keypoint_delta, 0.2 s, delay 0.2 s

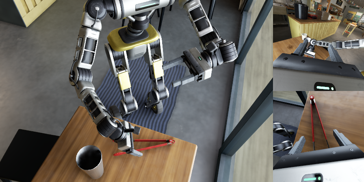R 1 906 397, 55 83 6, 12 0 -99, 95. L 112 558 488, -93 18 -33, -33 0 94, 69. Camera 1709, 0 80 60, 100 0 0

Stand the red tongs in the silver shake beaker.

R506523501506501459496501538
